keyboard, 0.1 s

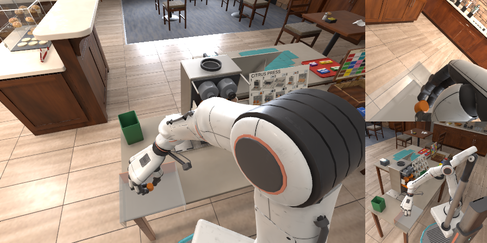R -134 699 285, -1 100 1, -87 0 -49, 18, tips 21 44 176, 34 85 178, 8 83 177, -14 57 91, -30 56 82. Base. Camera 827, 0 74 67, 100 0 0

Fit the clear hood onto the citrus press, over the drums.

> r1 x15 thumb 0 -2 1 ring 0 0 -2 little 1 1 -2
